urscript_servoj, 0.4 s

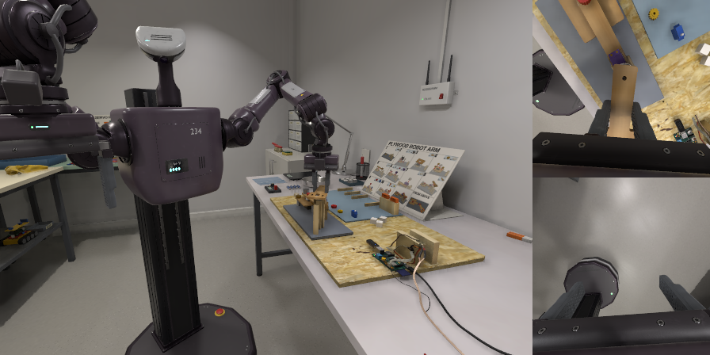R joints -12 139 27 106 -80 48 128, 425 -324 298, 0 0 -100, 0 -100 0, 110. L joints 9 128 -11 130 -64 28 66, 332 386 155, 0 0 -100, 90 44 0, 29. Torso joints 590. Base. Camera 847 -339 410, -72 66 -23, 68 73 -3
servoj([-0.2118, 2.4308, 0.4654, 1.8514, -1.4043, 0.8319, 2.2304]) # right
rq_move(0) # right
servoj([0.1538, 2.2283, -0.1916, 2.2686, -1.1203, 0.4803, 1.1441]) # left
rq_move(188) # left
set_torso([0.590])
set_base([0.000, 0.000, 0.0000])

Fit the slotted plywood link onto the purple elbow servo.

servoj([0.1505, 2.2243, -0.1893, 2.2695, -1.1166, 0.4755, 1.1443]) # left
rq_move(253) # left
set_base([0.000, 0.000, -0.0002])
